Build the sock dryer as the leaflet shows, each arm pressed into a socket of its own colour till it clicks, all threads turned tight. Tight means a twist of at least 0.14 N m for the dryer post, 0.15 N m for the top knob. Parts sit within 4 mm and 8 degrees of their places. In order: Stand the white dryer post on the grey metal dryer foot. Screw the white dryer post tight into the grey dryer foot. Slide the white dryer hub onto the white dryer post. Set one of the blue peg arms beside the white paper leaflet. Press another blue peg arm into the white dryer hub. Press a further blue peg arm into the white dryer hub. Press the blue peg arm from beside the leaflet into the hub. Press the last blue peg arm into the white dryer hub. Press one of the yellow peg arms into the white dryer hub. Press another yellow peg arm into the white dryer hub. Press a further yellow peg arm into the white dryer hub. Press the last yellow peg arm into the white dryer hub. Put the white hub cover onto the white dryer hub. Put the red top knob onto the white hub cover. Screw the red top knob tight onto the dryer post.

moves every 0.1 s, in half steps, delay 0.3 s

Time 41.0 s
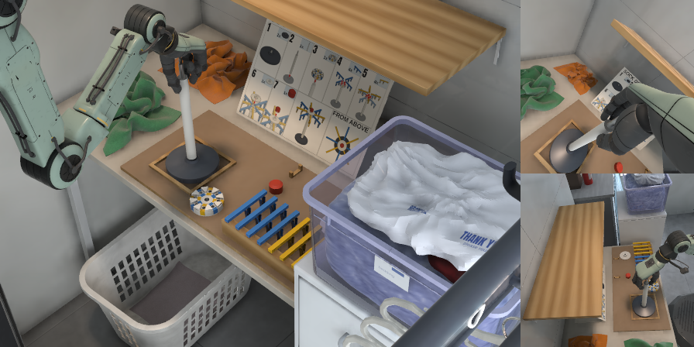C543 R440790643500600500548500588028t519532649i531579650m508580649r486549579e385768551

R500500500500418502500t501507499i500496500m500496500
R500500500500416502500
R502500500500414502500t500499500i500496500m500496500
R502498502500420502500i500496500m500496500
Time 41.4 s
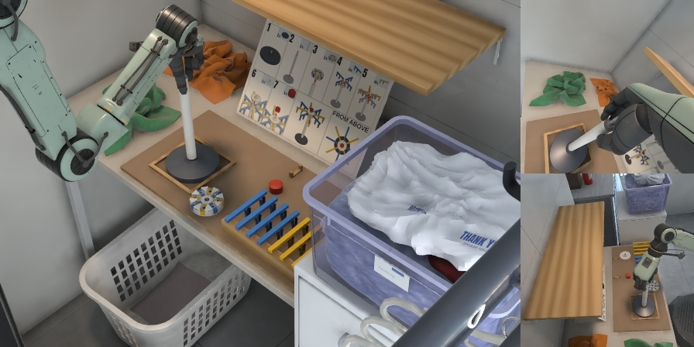C543 R440790644500600500494500600027t519533649i531579650m508580649r486549580e392767556

R502498502498440502500i500501500m500496500
R500500500498468500500i500501500m500496500
R498500498498504500500m500496501
R498500498498538500500t500501500i500499500m500501500
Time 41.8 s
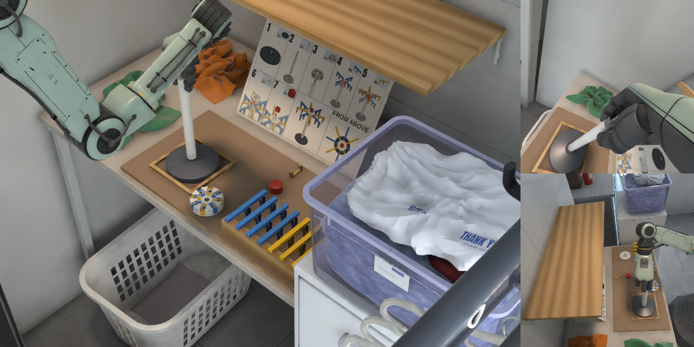C543 R440790644500600501436499577021t520535649i531575650m508575649r486549580e405762567

R500500498498568500500t501508498i499496499m499498499r500500499
R500500498500586500500t501515496i499493498m499494497r500500496
R498500498500590500500t502519494i499491497m499491496
R498500500500586500500t502517495r500500496
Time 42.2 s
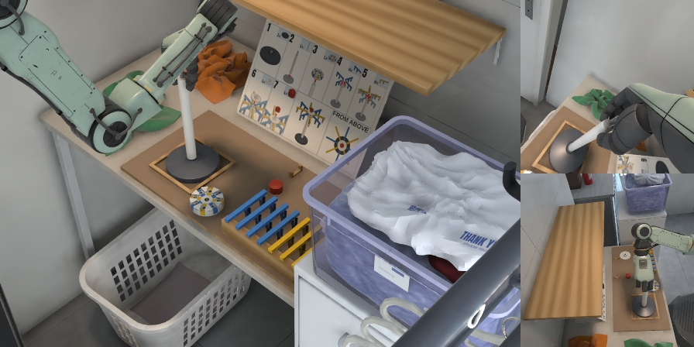C543 R440790644500600500435500576020t519535649i531576650m509572650r486549580e406761568

R498500502500580498500t503517495i498491497r500500497
R498498502500574498500r500500497
R500498502502572498500r500501497
R500498502502570498500r500501497
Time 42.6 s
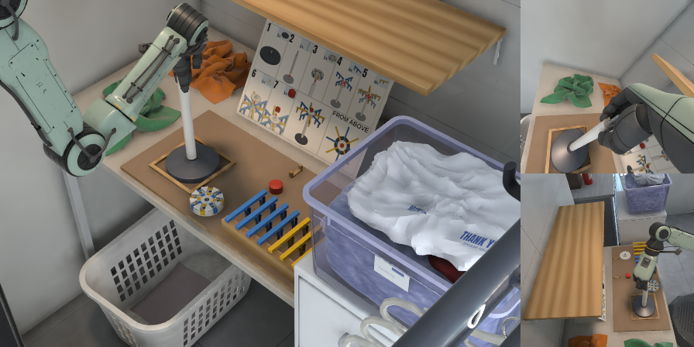C543 R440790643499600499495501600015t519538648i531574649m508571649r486549576e393767557

R500498502500568498500
R500498502500568498500r500501497
R500498502500570498500
R500498504500572498500
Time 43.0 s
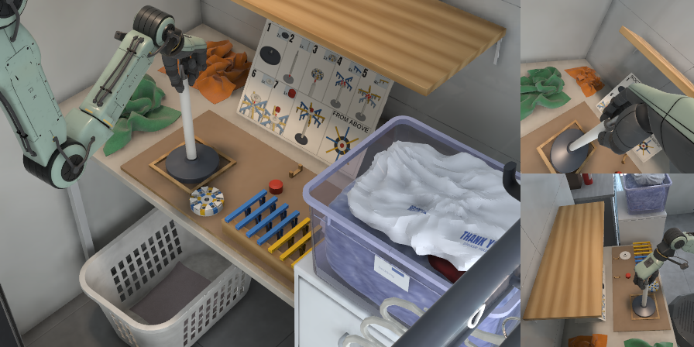C543 R440790643499600500547501588015t519538648i530574649m508570649r486549572e385768551

R502498504500572500500r500501498
R502498504500574500500
R502498504498578498500
R502500504498582498500
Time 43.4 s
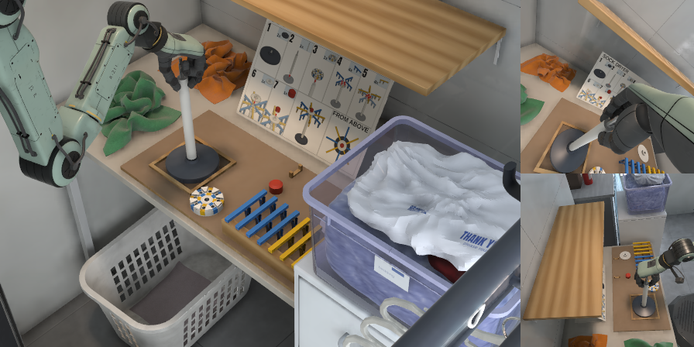C543 R440790643499600500585501552015t518538648i530574649m508570649r486550569e383768553

R504498504498576500500t502510498i500495499m500496499
R504498504498556500500t500501500i500499500m500499500
R504498504500534498500t501500500i500501500m500501500
R502498502t501500500
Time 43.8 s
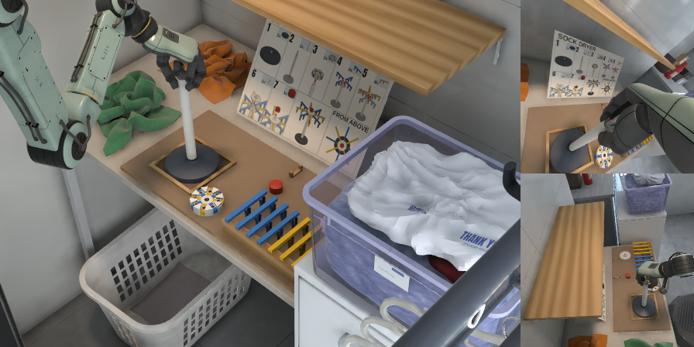C543 R440790643499600500600501497015t518538648i530574649m508570649r486551568e385766564

R502500502500504500500t502500500i500502500m500501500
Ri500502500m500501500
Rt503498499i500504500m500504499
Ri500502500
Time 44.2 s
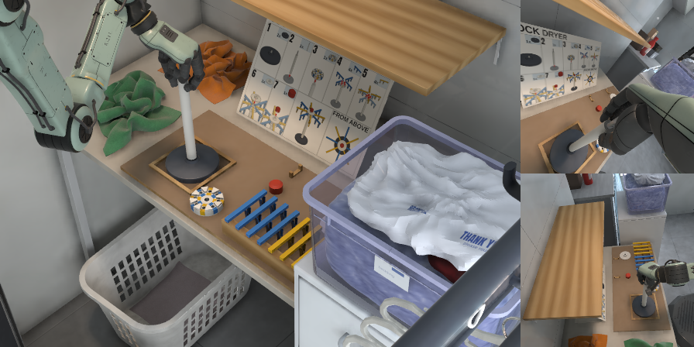C543 R440790643500600500595500469019t516535648i530574649m507572649r486551568e387764572

Rt502498499
R500498498500492500500
R500498498500476500500t500500501m500499500
R500500498500456500500t500501501i500501500m500503501r500498505
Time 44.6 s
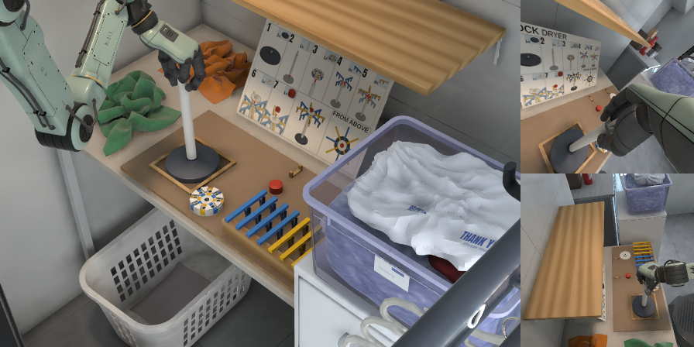C543 R440790644500600500595500468024t519533648i530578649m507575648r486551568e387764572

R500500500500432500500r500499506
R500500500500420500500r500499506
R500500498502422500500r500499504
R500500498502426500500r500499502
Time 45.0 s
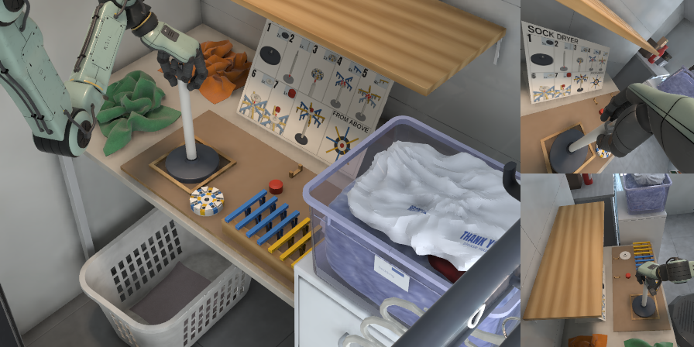C543 R440790644499600500599501486025t519532648i530577649m508576649r486551568e386765567

R500500500502428500500
R500500500502428500500
R500500500502430500500
R500500500502434500500
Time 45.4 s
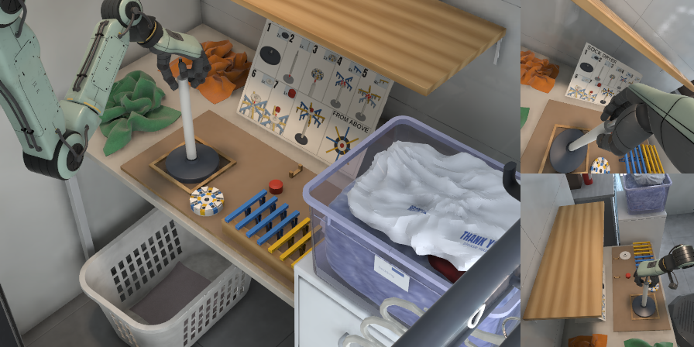C543 R440790643499600499590501544026t519533649i530578649m508579649r486549575e384768555

R500500500502434500500i500501500r500500502
R500500500502432502500m501501500r500500504
R502500500502430502500t500499500
R502500500500428502500t501500500i500502500r500500503
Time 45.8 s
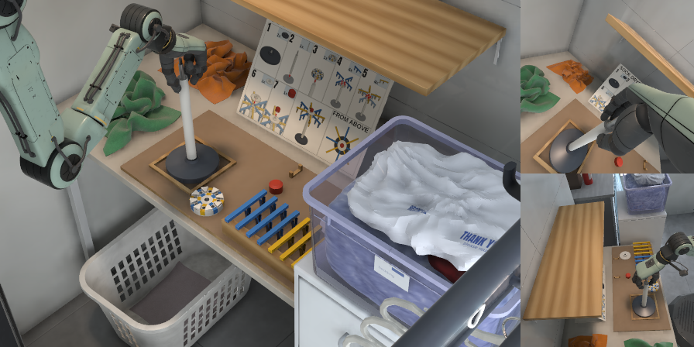C543 R440790643500600499555501583026t519533649i530578649m508579649r486549575e384768551

R502500500500424500500t500504500i500498500m500497500
R500500500500418500500t500505500m500496500
R500500500500414502500
R502500500500414502500t500499500i500497500m500496500
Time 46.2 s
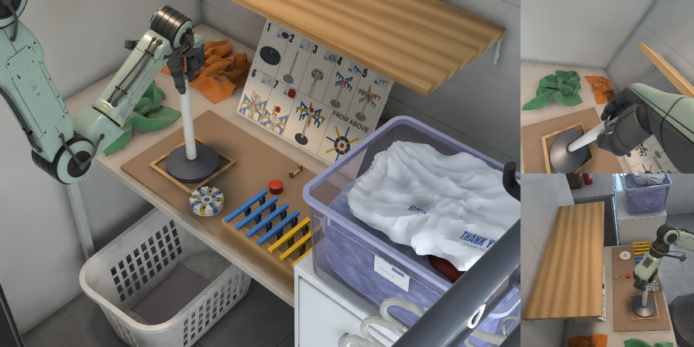C543 R440790643500600500505500600028t519533649i530580649m508579649r486549579e391767555

R502498500498426502500i500497501m500496501
R500498502498448502500m500496501
Rt500501500i500501500m499500500
R498500498498514500500t501508498i500498498m500498498r500500499
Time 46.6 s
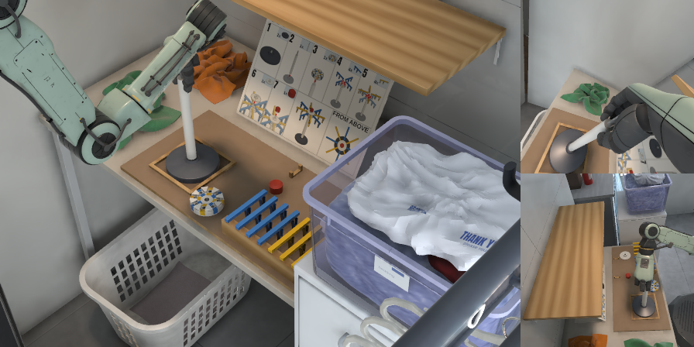C543 R440790643500600501444499583021t519536649i530577649m508575649r486549580e403763565

R498500496500548500500t501515496i499495498m500495497r500500496
R498500496500576500500t502520494i499491497m500492496
R498500500500588500500i499491498r500500496
R498500500500588500500m499492497r500500497
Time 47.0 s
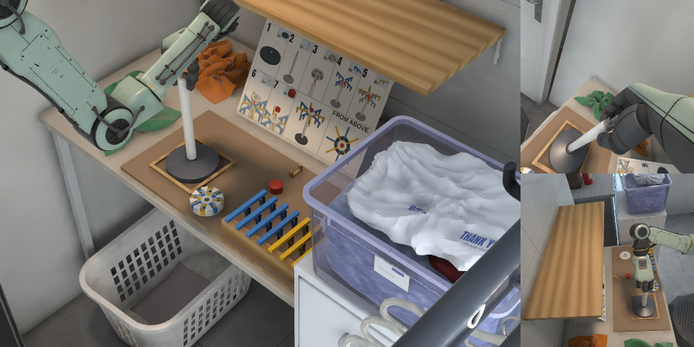C543 R440790644500600500430500571019t519536648i531576650m508573650r486549580e407761569

R498498500500584498500t504517495r500500497
R498500502500578498500r500501497
R498500502500574498500r500501497
R500500502500570500500
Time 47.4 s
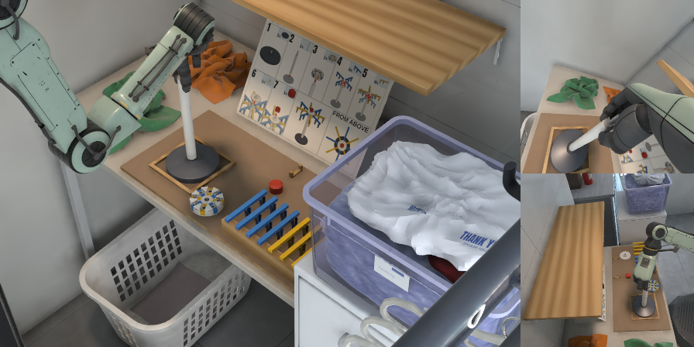C543 R440790643499600500484500599015t518539648i531575649m508572649r486549575e395766558

R500500502500570498500r500501497
R498500502500568498500
R500500504500568498500
R500500504500570500500m500494498r500501498
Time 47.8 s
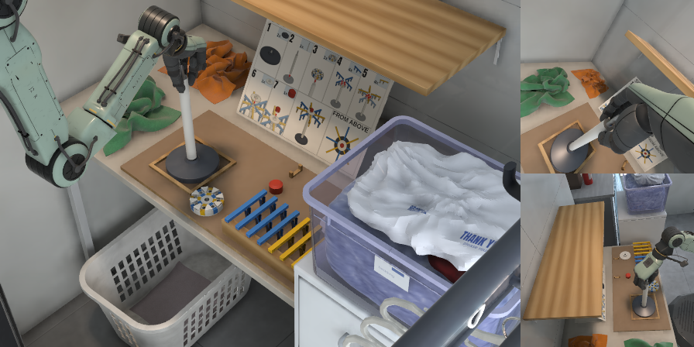C543 R440790643499600500539501592015t518538648i531574649m508570649r486550571e386768552

R500500504500572500500
R502500504500574498500
R502500504498576498500
R502500506498578500500
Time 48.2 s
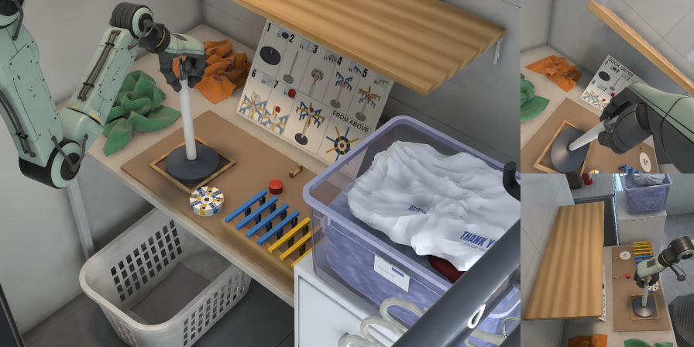C543 R440790643499600500580501560015t518538648i531574649m508570649r486551569e383768552

R502500506498582500500t504517495i498493498m500495498
R504500504498570498500t502507498i499497499m500498499
R504500504500548498500t501500500i501500500m499500500
R504498504500526500500t501500500i501501500m500501500
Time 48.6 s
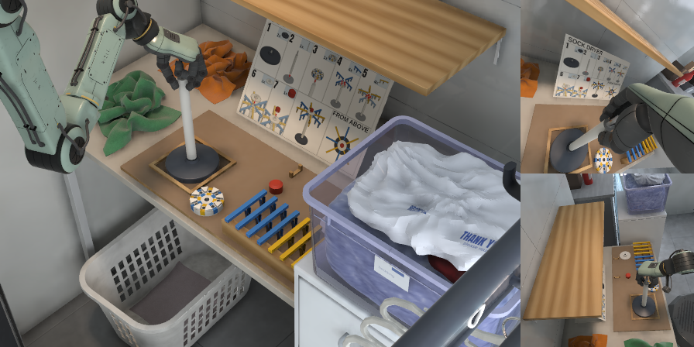C543 R440790643499600500600501507015t518538648i531574649m508570649r486552568e385767561

Rt501500500i500502500m500501500
R502500502500504500500t502500500m501501500
Rt502499500i500503500m500502500
Rt502498500i500503500m500504500
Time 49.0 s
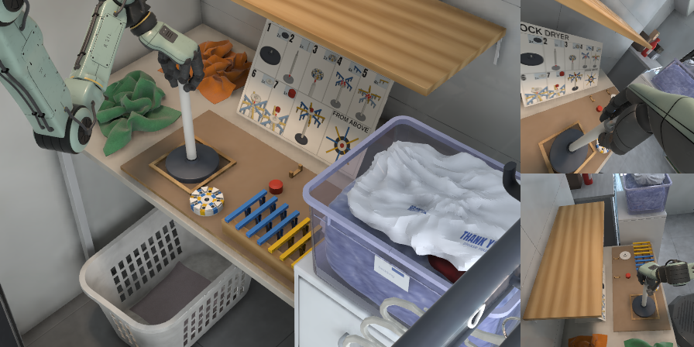C543 R440790643500600500595500470018t517536648i531574649m507571649r486552568e387764571

Rt502498499i500502500m500505499
Rm500503500
R502500500500488500500t500499500m500503500r500499503
R500500500500470500500t500500501i500501501m500503501r500499506
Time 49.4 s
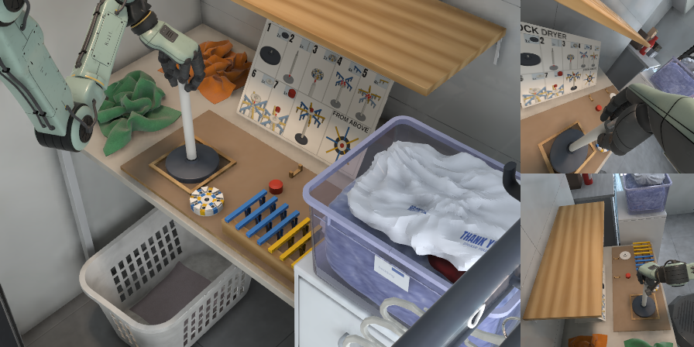C543 R440790643500600500595501468023t518534649i531577649m508573649r486552568e387764572

R500500498500448500500r500499506
R500500498500426500500r500499507
R500500498502420500500r500499506
R500498500502422500500r500498505
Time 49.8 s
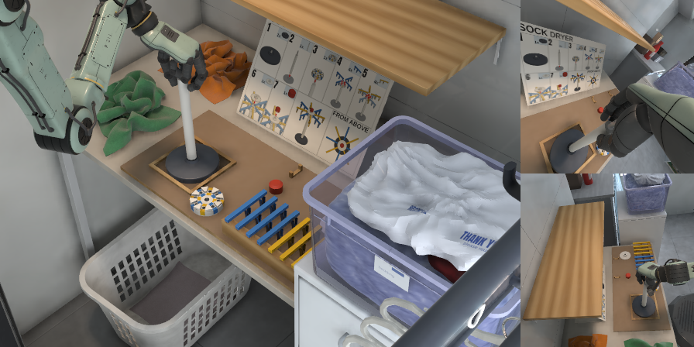C543 R440790644499600500598500479027t519532648i531578650m508578649r486551570e387765569

R500498500502426500500
R500500500502428500500
R500500500502430500500i500501500
R500500500502432500500
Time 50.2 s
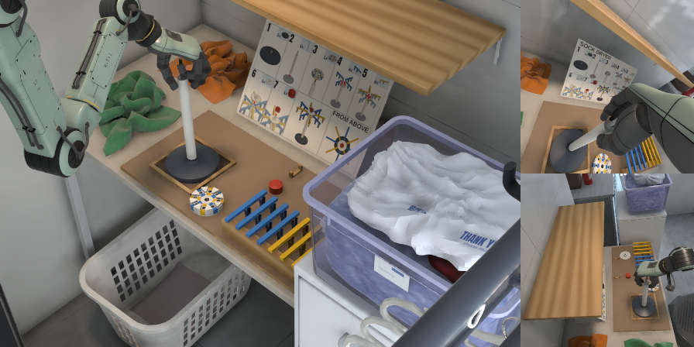C543 R440790643499600499594501535027t519533649i531579650m508579649r486549578e384768556

R500500500502434500500
R502500500502434500500
R502500500502432502500r500500501
R500500500500430502500
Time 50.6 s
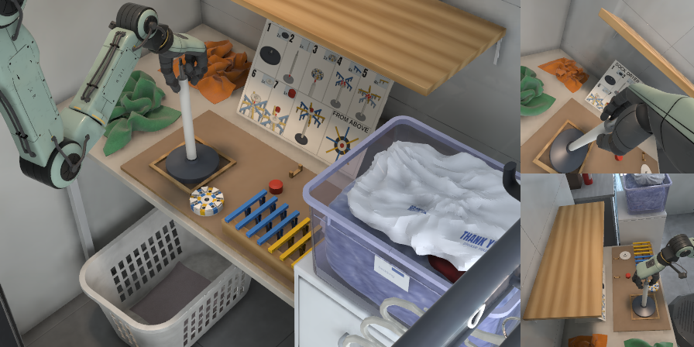C543 R440790643500600499562501578028t519533649i531580650m508579650r486548579e384768551

R500500500500428500500t501502500i500497500m500499501
R500500500500422500500t501506500i500494500m500496501
R502500500500416502500i500494500m500495500
R502500500500414502500t500505500i500493500m500494500
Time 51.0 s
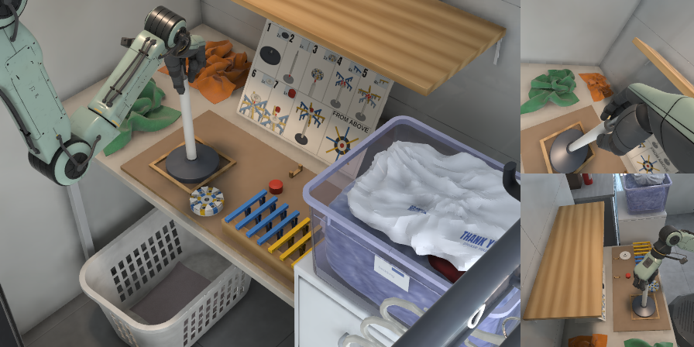C543 R440790644500600500515500599028t519533649i531580650m508579650r486548580e389767554

R502500500500414502500t499499500i500493500m500494500
R500500500498430502500i500498499m500495499
R500500500498456502500t500505499i499496499m500499499
R500500498498490500500t501514496i498493497m500498498r500501497
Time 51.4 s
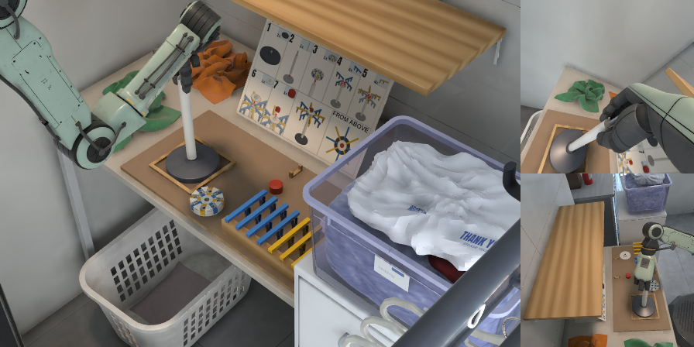C543 R440790643500600501454499589019t520536649i531575651m508574650r486548580e401764563

R500500498498524500500t502521494i498489496m500496497r500500496
R500500498498556500500t501516496i498490497m500496498
R498498498500582500500t502514496r500500497
R498498500500590500500t503516496i498489497m500495498r500500497
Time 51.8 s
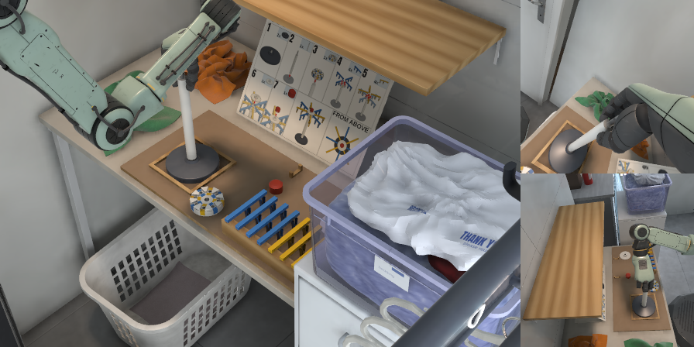C543 R440790644500600500427499568017t520537649i531574651m508572650r486548580e408760570

R498500500500586500500t504518494i498488496m500493497r500500497
R500500500500580498500t504520494i498487496r500501497
R500500500500576498500r500501497
R498498502500572498500r500501497
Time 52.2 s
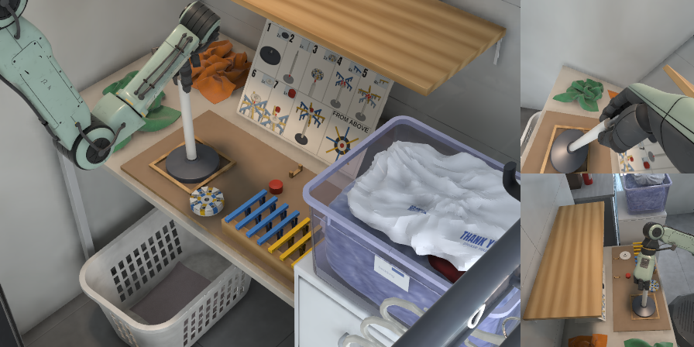C543 R440791643499600500473500596016t518538649i531574651m508572649r486549575e397765560

R500498502500570498500t505520494r500501497
R500500502500568498500
R500500502500566498500r500501498
R500500502498566500500
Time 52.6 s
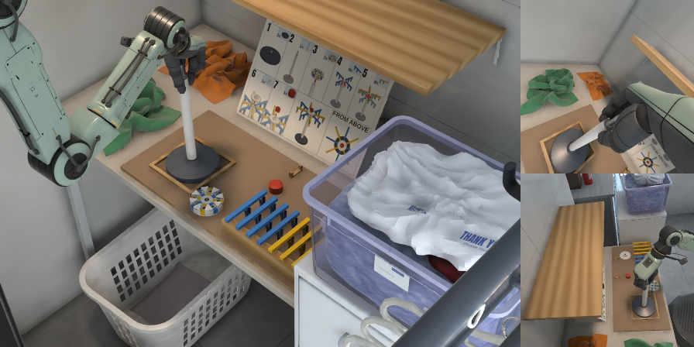C543 R440791643499600500531500595015t518538649i532573651m508572649r486550571e387768552

R500500504498570500500r500501498
R500500504498572498500
R502500504498574498500
R502500504498576500500
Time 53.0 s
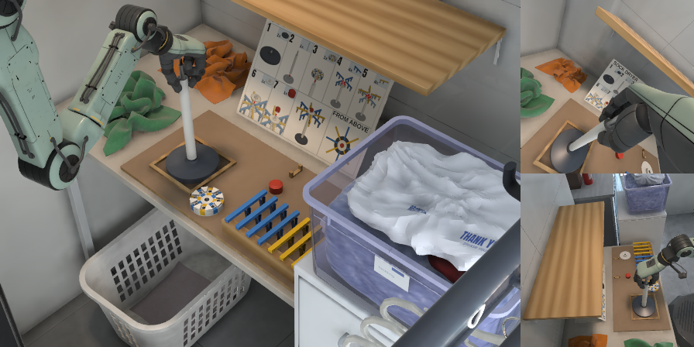C543 R440791643499600500574501567015t519538649i532573651m508571649r486551568e383768551

R502500504498580500500t506521494m499494498
R502500504498580500500t505516495i498491497m499496498
R502498504498562500500t502505499i499497499m500499500
R504498504498540500500t500499500i500501500m501500500
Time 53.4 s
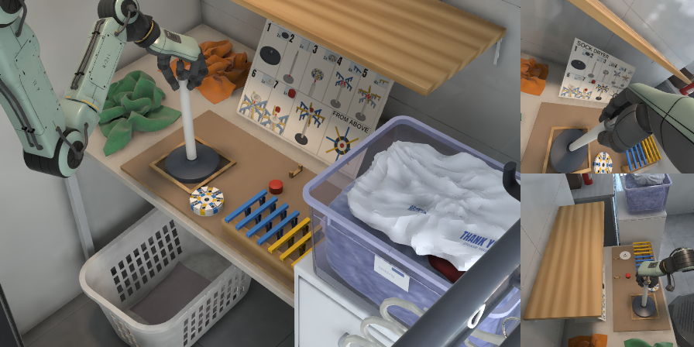C543 R440791643499600501598501518015t519538649i532572651m508571649r486551567e384767559

R502498502498520500500m501501500
Rt501500500i500502500m500501500
R502500502i500502500m500502500
Rt502499500i500504500m500503500
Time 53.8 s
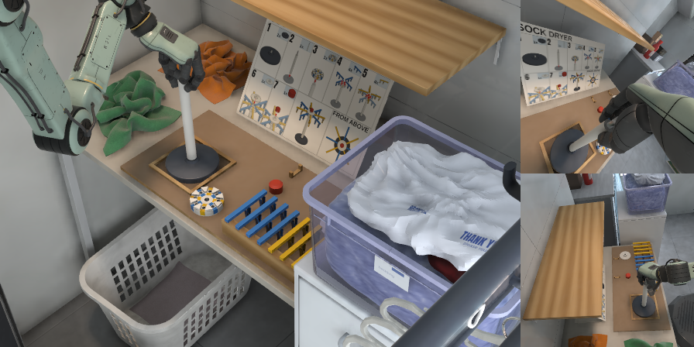C543 R440791643500600501596500471017t517535649i532572651m508571649r486551567e387764571

Rt502496500i500507500m500508500r500499504
Rt503496499m500506500r500499506
Ri499503499r500499508
R498500498500498500500t500501499r500499507
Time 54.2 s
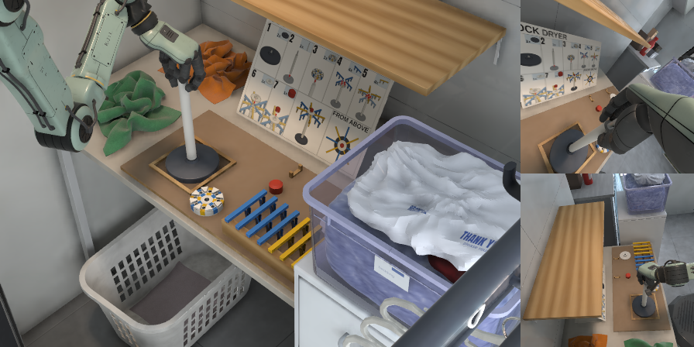C543 R440790643500600500595500469022t517534649i532575651m508574649r486551567e387764572

R498500500500484500500r500499506
R500500500500464500500r500499504
R500500498500442500500
R500500498500424500500r500499501
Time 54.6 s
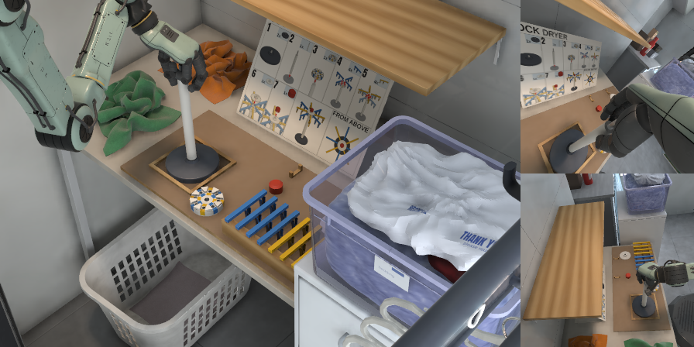C543 R440790643500600500595500469030t520530648i531580650m508580650r486550575e387764572

R500500498502420500500
R500500500502424500500
R500500500502426500500
R500500500502428500500
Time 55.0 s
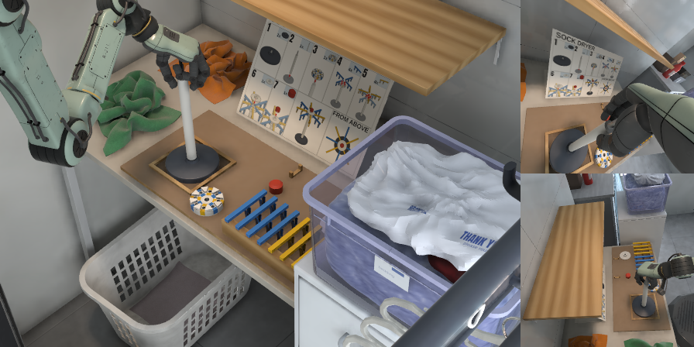C543 R440791644500600499599500510029t519532648i531580650m508580650r486549579e385767561

R500500500502432500500
R500500500502434500500
R500500500502432502500
R500500500502432502500
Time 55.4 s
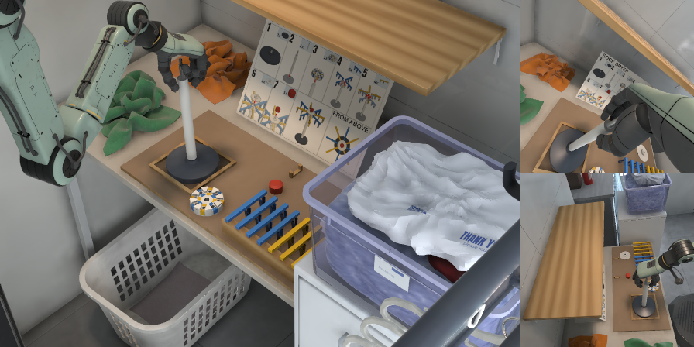C543 R440791643500600499578501563029t519532648i531580650m508580650r486548579e383768552

R502500500500432500500
R502500500500430500500
R500500500500426502500t500501500i500499500m500498500
R500500500500422502500t500503500i500496500m500496500
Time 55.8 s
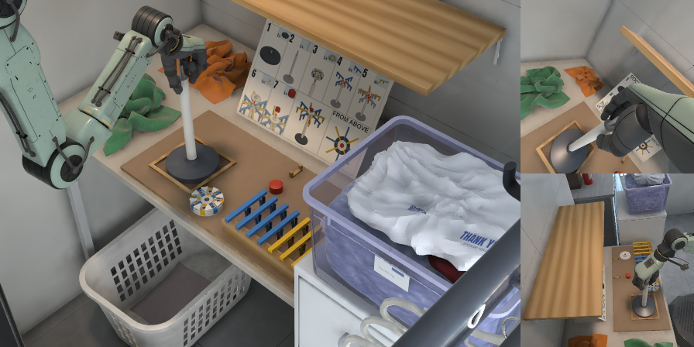C543 R440791643500600500536500593029t519532648i531580650m508580650r486548579e386768551

R502500500500420502500m500496500
R502500500500416502500t500503500i500496500m500496500
R500500500500416500500t500503500i500496500m500496500
R500500500498436500500i500496500m500496500
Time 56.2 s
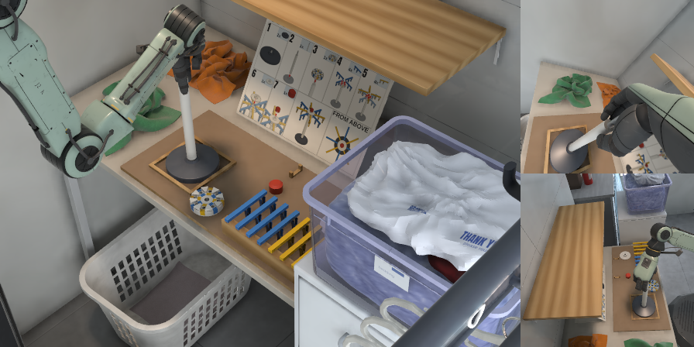C543 R440791644500600500481500598026t519533648i531579650m508578650r486548579e395766558

R500500500498462502500t500498500i500501500m500495500
R500500498498496502500m500498500
R500500498498530500500t500506499i499496499m500499499r500500499
R498500498498562500500t501513497i499492498m499496497r500500497
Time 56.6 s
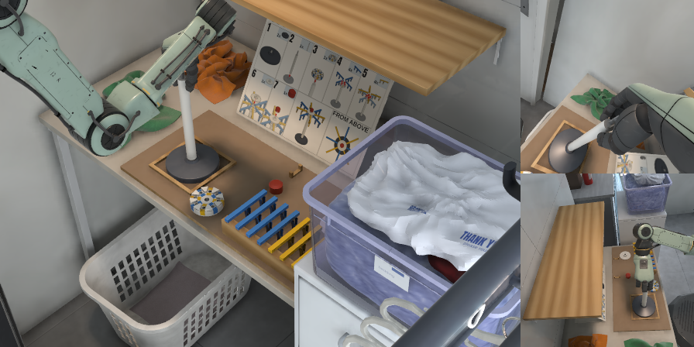C543 R440791644500600501430500572019t520536648i531575650m508573650r486548579e406761569

R498500498500582500500t502520495i499490497m499492496r500500496
R500500498500586500500t503517495
R498500500500586500500t504517495i498491497r500500497
R498500500500582498500i498490497r500500497
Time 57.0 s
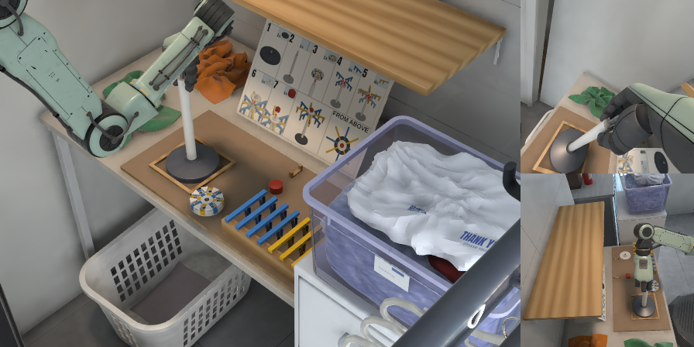C543 R440791644499600499451500587017t518537648i531574650m508572649r486548578e400764563

R500498500500576498500r500500497
R500498502500572498500r500501497
R500500502500570498500r500501497
R500500502500568498500
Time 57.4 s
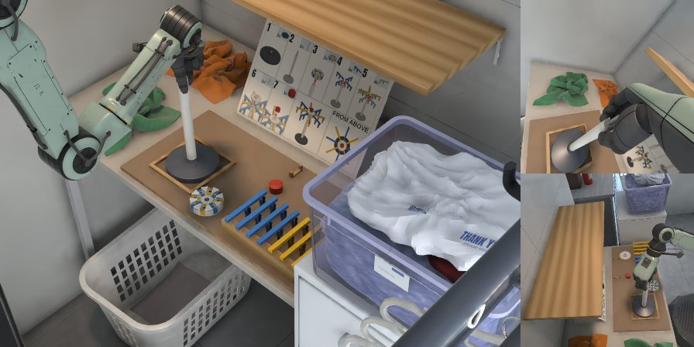C543 R440791643499600499505501600015t518538648i531574649m508571649r487548574e391767555

R500498502500566498500m500494498r500501497
R500500502500568498500
R500500504500570498500
R500500504500572500500r500502499
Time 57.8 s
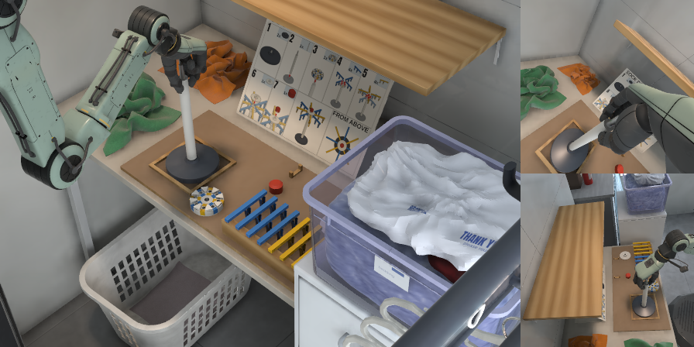C543 R440791643499600500556501583015t518538648i531574649m508570649r486549570e384768551

R502500504500574500500
R502500504498576500500
R502500504498580500500
R502500504498580500500t503513496i499494498m500496498
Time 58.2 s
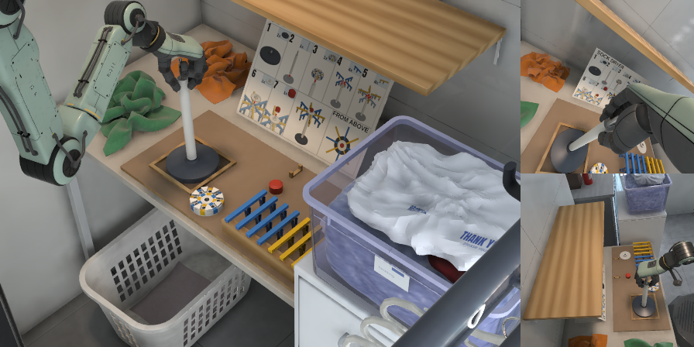C543 R440791643499600500590501544015t518538648i531573649m508570649r486550568e383768554

R502498504498562498500t501504499i500498499m500499499
R502498504498540498500t501500500i500501500m500501500
R502498502498520500500t501500500
Rt502500500i500502500m500501500
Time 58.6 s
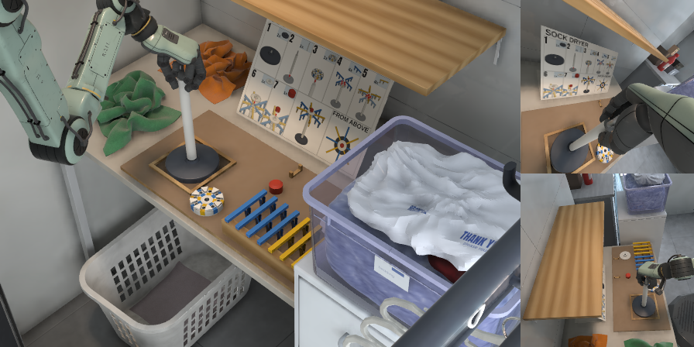C543 R440791643499600501599501486015t518537648i531573649m508570649r486552568e386765566

R502500502500500500500t502500500i500502500m500501500
Rt502497500i500504500m500504500
Rm500504500
Rt502497500
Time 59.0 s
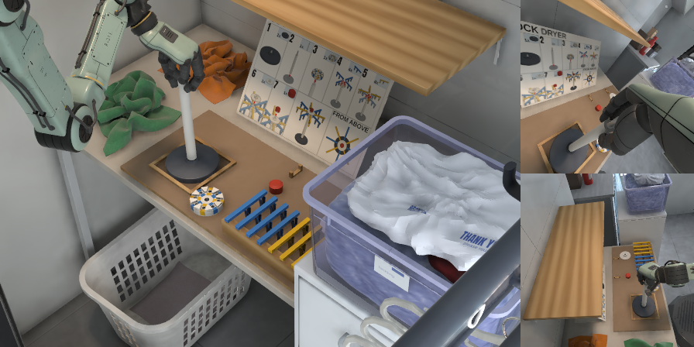C543 R440791643500600500595500468019t516535648i531574649m508571649r486552568e387764572

R500500500500496500500t501499500m500502500r500499502
R500500500500482500500t501501500i500501500m500503500r500498506
R500500498500462500500m500503500r500497508
R500500498500438500500i500501501m500503501r500498508
